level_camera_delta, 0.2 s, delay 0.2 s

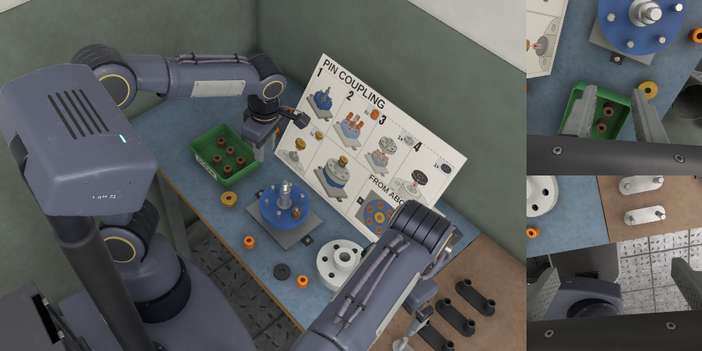R 208 857 374, 0 100 0, 57 0 -82, 110. L 2 954 777, 0 100 0, -55 0 -84, 34. Base. Camera 1133, 0 80 59, 100 0 0

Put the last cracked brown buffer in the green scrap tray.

R500500500500500500500 L556500425499521500500 B500500500
